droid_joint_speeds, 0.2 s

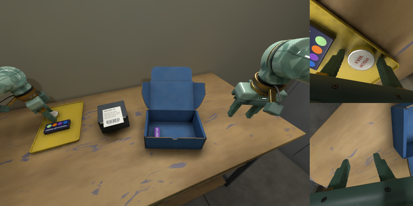R joints 107 61 -82 113 125 -114 95, 518 -293 146, 18 -1 -98, 10 100 0, 50. L joints 98 50 -91 43 127 -92 -26, 634 498 20, 11 -11 -99, 72 70 0, 67. Torso joints 212. Base. Head 0 40. Camera 209 0 454, 76 0 -64, 0 -100 0

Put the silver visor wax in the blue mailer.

[0.00, 0.00, 0.00, 0.00, 0.00, 0.00, 0.00, 0.55, 0.00, 0.00, 0.00, 0.00, 0.00, 0.00, 0.00, 0.61, 0.000, 0.000, 0.000, 0.00, 0.00, 0.00]
